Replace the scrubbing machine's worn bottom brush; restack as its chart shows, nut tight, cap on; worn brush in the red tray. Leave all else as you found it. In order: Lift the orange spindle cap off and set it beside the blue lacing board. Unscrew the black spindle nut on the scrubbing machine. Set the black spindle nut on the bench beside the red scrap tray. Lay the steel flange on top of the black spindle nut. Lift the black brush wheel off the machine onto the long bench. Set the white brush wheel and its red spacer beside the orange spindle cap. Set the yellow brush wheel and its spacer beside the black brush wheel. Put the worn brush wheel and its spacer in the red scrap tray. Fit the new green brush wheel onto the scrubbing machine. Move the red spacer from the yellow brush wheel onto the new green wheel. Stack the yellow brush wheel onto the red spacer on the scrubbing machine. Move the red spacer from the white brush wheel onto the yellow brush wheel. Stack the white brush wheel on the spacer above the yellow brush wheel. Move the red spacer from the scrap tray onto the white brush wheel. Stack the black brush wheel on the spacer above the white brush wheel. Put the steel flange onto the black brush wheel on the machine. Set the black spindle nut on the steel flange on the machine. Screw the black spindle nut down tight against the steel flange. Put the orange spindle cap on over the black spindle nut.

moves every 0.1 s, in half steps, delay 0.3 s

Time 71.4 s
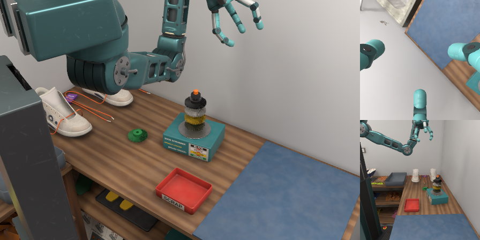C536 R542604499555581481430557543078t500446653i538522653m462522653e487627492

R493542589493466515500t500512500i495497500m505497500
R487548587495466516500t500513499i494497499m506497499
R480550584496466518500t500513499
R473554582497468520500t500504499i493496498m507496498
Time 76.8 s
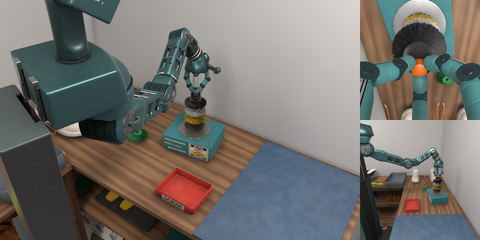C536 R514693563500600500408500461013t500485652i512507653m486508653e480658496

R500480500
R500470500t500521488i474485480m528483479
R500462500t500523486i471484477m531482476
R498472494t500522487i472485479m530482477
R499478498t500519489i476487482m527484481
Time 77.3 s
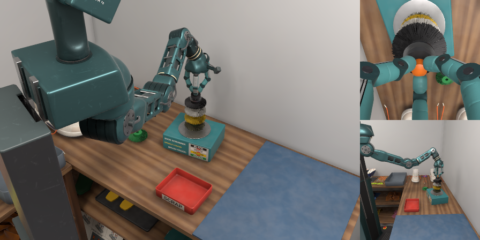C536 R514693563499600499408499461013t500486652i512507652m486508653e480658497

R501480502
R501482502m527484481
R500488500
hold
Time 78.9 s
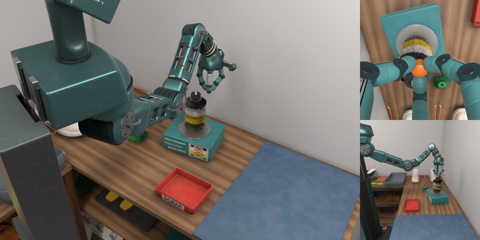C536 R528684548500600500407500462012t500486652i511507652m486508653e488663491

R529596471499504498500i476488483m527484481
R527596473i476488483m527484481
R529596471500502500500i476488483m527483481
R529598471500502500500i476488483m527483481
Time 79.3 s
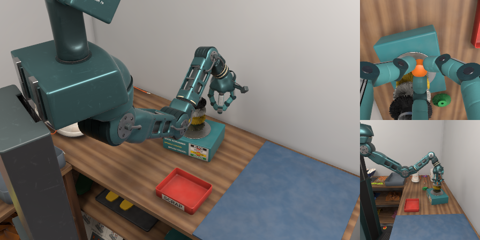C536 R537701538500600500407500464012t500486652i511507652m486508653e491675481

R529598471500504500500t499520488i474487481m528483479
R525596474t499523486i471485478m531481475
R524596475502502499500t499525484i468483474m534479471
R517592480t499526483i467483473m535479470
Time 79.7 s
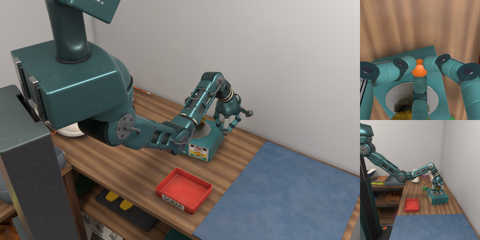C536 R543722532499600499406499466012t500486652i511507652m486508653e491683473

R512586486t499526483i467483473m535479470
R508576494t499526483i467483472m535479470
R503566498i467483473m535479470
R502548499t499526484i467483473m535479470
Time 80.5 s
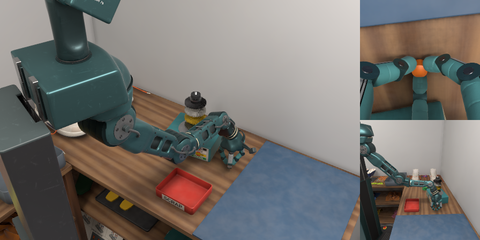C536 R549758525499600500405499468012t500486651i511507652m486508652e493686469

R500500500t500499499i501501499m499501499
Rt500498499i501501499m499501499
Rt500495500i506503500m496503500
Rt500493501i507504501m495503500
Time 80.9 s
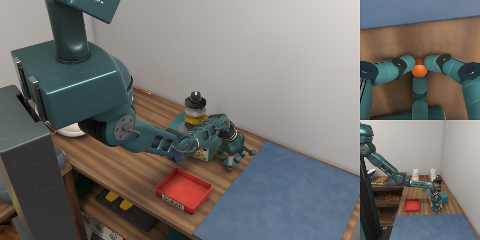C536 R549759525500600500405500468016t500484652i513507652m485509653e493685469

Rt500496501i505503501m497502500
R500496500t500497500i503502500m498501500
R500476500500502500500t500493500i506504500m494503500
R498452501500504500500t500489500i510506500m491505500
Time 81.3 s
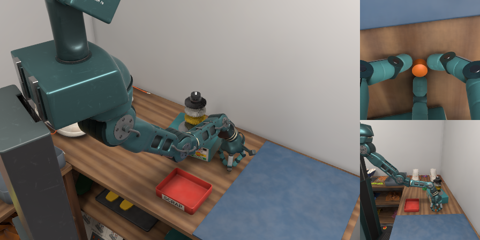C536 R549759525499600500405499468026t500479652i518510652m481511653e494685469

R495422504500506500500
R492402506500510500500m495503500
R485396513500512500500
R480396520498514501500
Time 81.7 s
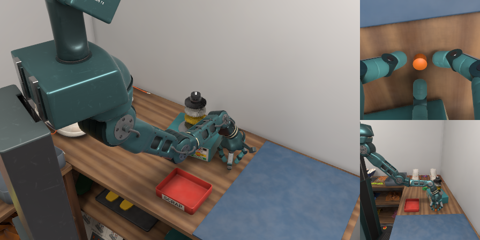C536 R549754526500600500405500470041t500471652i525514652m475514653e493686468

R475398526498514501500
R472400530498516501500
R469400532498518501500
R469400532500516500500
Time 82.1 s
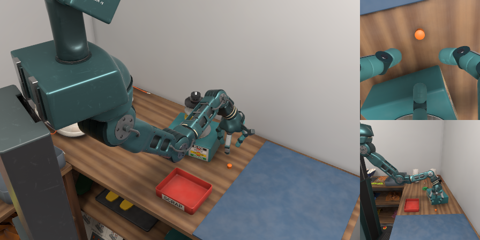C536 R546732528500600501402500478052t500466652i530517653m471517653e491685471

R470402530500516500500
R470402530498516501500
R468402534498518501500
R466408538500518500500
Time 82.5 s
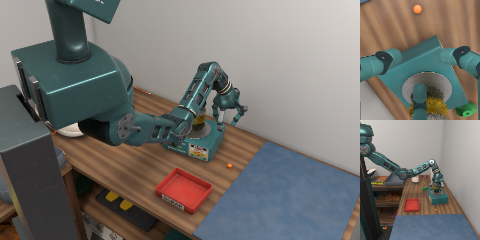C536 R540711535500600501400500490052t500466652i530517653m470517653e491676480

R455428548500516500500
R443454557498514501500
R432486567498514501500
R432508572500514500500
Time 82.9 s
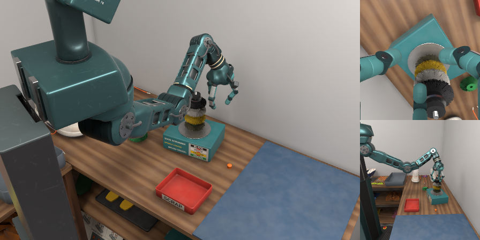C536 R533690542500600500400500504052t500466652i530517653m470517653e490663490

R442516563502510499500
R458514544502506499500
R478508521500504500500
R494502505
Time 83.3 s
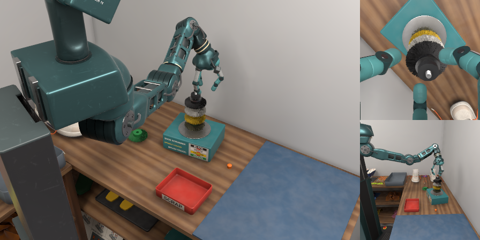C536 R520685557500600500401500514052t500466652i530517653m470517653e483647500

hold
hold
R500516500
R500532500
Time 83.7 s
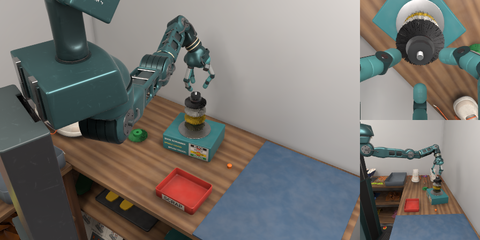C536 R514687563500600500402500518052t500466652i530517653m470517653e479638503

R500540500
R502540499
R500534497
R500522500t500502500i497498500m503498500
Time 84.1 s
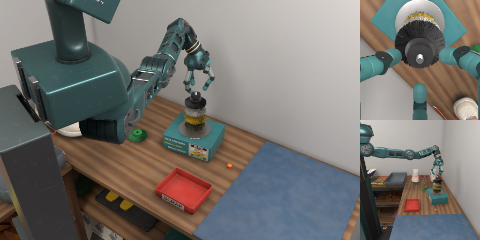C536 R514690563500600500402500518052t500466652i530517653m470517653e479640503

R500512500t500504500i495497500m505497500
R500506500t500504500
Rt500504500i495497500m505497500
Rt500504500i495497500m505497500
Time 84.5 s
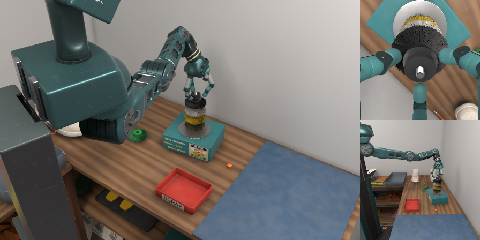C536 R514697562500600500402500518051t500467652i529517653m471517653e479642502

Rt500504500i495497500m500500499
Rt500504501i495497500
Rt500504500i500500499m499500499
Rt500501500i498499499m501499500
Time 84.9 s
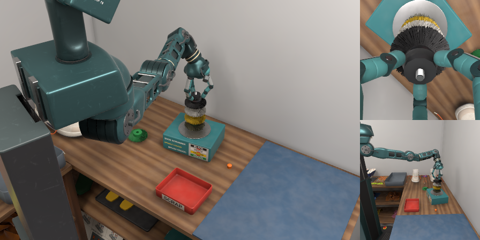C536 R514698563500600500402500518039t500472652i523513653m476514653e479642502

Rt500513494i481489490m519489492
Rt500523488i468482480m531482482
R500500500500498500500t500523488m530483482
R500498500501486502500t500524487i468482479m531482481
R500498500500472500500
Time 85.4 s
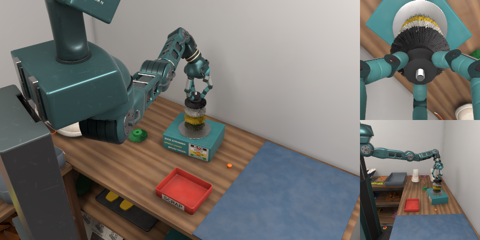C536 R514698563500600500402500518036t500475653i522513653m475514652e479642502

R500498500500454500500t500527485i465480474m534481477
R500498500500440500500t500530482i462478470m537479473
R501498502502434499500t500534479i459477466m540477469
R501498502500432500500
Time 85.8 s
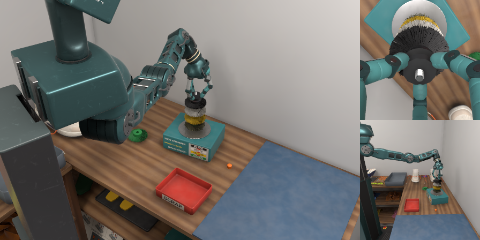C536 R514698563499600500400499508032t500477652i520511652m477513652e479648501

R500498500500434500500
R500498500501436502500t500532481i462478469m537479472
R500498500501448502500t500526486i468481478m531482480
R500498500500462500500t500519491i476486486m523487488
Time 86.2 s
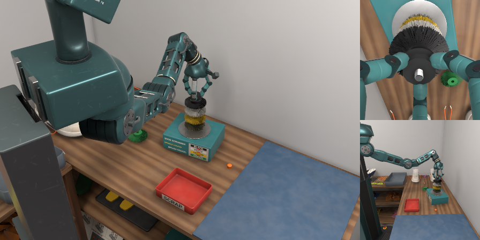C536 R514698563500600499407500462031t500476652i519511652m478513651e479660496

R496498495500480500500t500507498i491495497m508495497
R491498492t500499500i499500500m501500500
R489500488i501500500m499500500
R488500487t500500499i502501500m499501500
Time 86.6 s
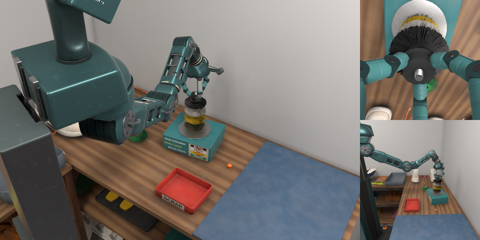C536 R514698563500600500429500430032t500476652i519511652m478513652e481665493

R487502485t500501499m498501500
R485502486t500500499i507504500m495503500
Rt500496498i512507500m490506500
Rt500491498i515509500m486508501
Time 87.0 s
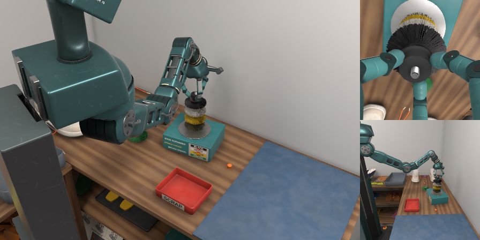C536 R513698561500600500431500428037t500469653i520512652m477513652e481667491

R494502495498500501500t500491498i512507500
Rt500492499
R497502500t500498500m498501500
R483502497t500502501
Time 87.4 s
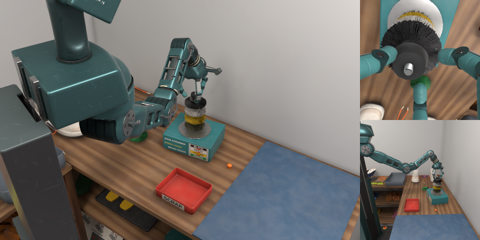C536 R511698560500600500431500428059t500459652i531518653m468519652e480669491

R466500495
R463500497
R468500496t500506500
R475500489t500509499
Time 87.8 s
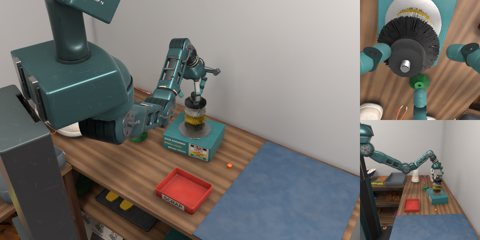C536 R509698560500600500431500428073t500453652i538522653m462522653e479669491

R481500481t500510499
R491502474t500511499
R505502469t500510499
R515500467
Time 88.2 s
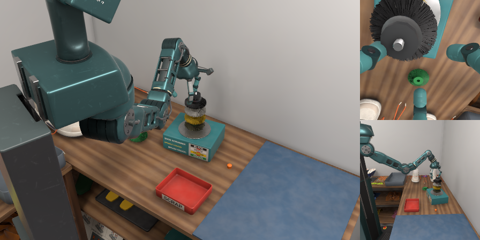C536 R503698560500600500431500428076t500450653i538522653m462522653e476671490

R528500464
R539498469t500498500
R541500478t500493501
R537504490t500489502
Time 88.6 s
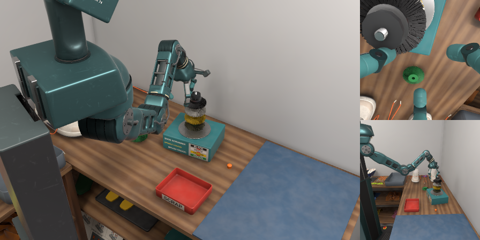C536 R501698556499600500432500426067t500462652i538522653m462522653e475675488

R530504503t500487503
R523504511t500486503
R516502518t500486502
R506502525t500489501
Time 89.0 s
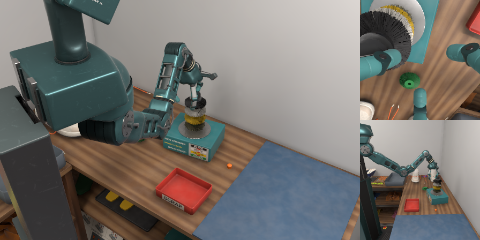C536 R507697550500600500431500428065t500466650i538522653m462522653e478677486

R499500528t500492500
R487500529t500496500
R480500527
R475500523t500503500
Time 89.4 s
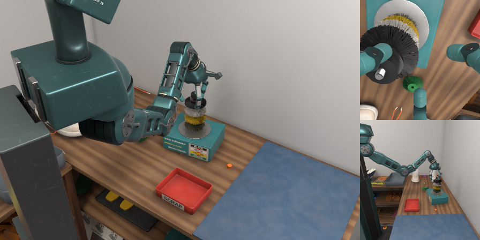C536 R511698552500600500430499428074t500453653i538522653m462522653e480674487

R471500519t500506500
R470498510t500508500
R471498501t500510499
R477500492t500511499
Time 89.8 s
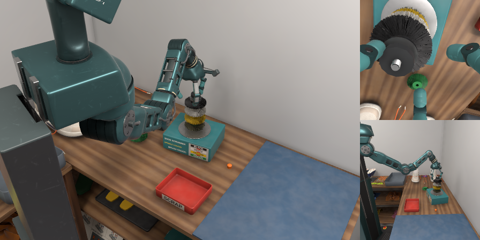C536 R509698558500600500430500428078t500446653i538522653m462522653e478671490

R484500485t500512499
R492498476t500512499
R502500469t500511499
R517500465
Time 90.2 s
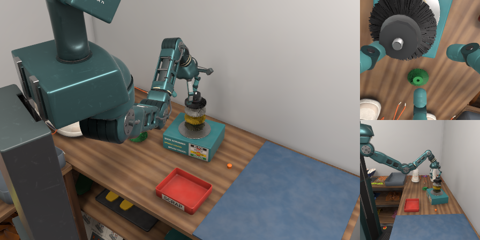C536 R503698560500600500431500428076t500449653i538522653m462522653e475671490

R528500464
R538500470t500497500
R540502480t500492501
R534504492t500489502
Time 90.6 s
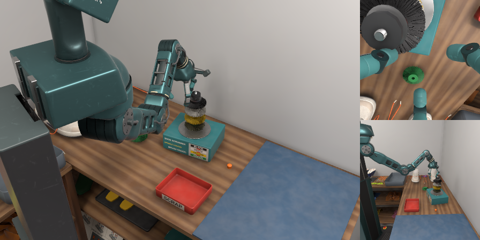C536 R501697555500600500432500427066t500464651i538522653m462522653e475675488

R527504503t500487502
R523504511t500486503
R517502517t500485502
R506502525t500487502
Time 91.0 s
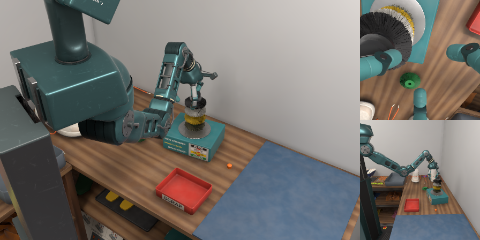C536 R508697550500600500431500428065t500466650i538522653m462522653e478676486

R499502528
R487500529
R480498527t500500499
R475498523t500503500
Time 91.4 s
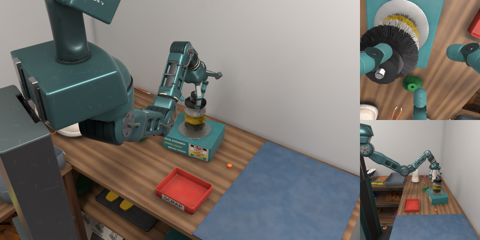C536 R511697552500600500430499428074t500453653i538522653m462522653e480674487

R471500519t500506500
R471500511t500508500
R472498503t500510499
R477498492t500511499
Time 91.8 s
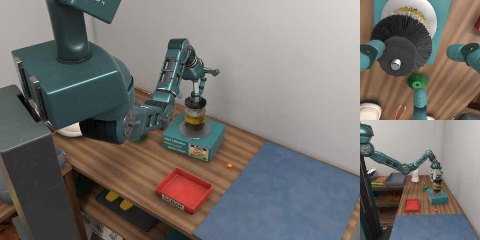C536 R509697558500600500430500428078t500446653i538522653m462522653e478671490

R483500483t500512499
R492500476t500512499
R502500469t500511498
R516498464
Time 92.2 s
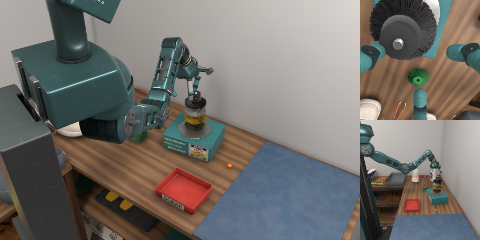C536 R503697560500600500431500428076t500449653i538522653m462522653e476671491

R528498464
R536500471t500497501
R539504482t500493502
R536504491t500490503
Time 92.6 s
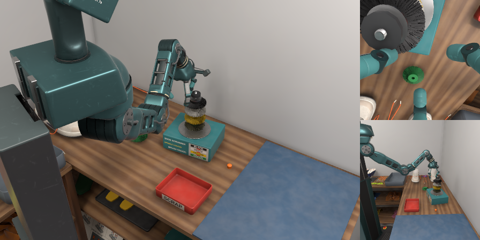C536 R501697555500600500432500427066t500464651i538522653m462522653e475675488

R528504501t500487503
R523504511t500486502
R516504518t500486502
R508502524t500487501
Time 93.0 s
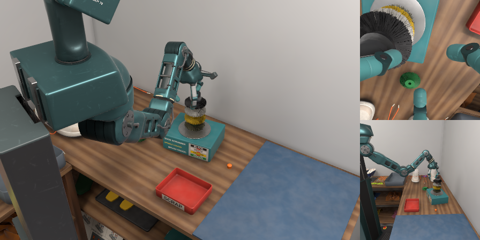C536 R507697550500600500431500428064t500467650i538522653m462522653e478676486

R499500528
R488500531
R480500530t500499500
R475498523t500502500
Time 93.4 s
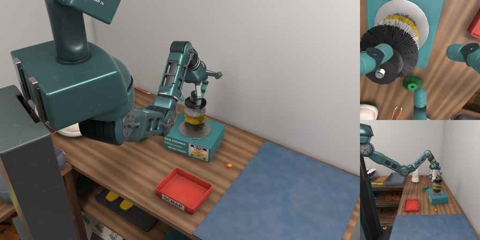C536 R511697552500600500430499428073t500453653i538522653m462522653e480674487

R473498517t500505500
R472500509t500508500
R471500501t500510500
R477500492t500511500
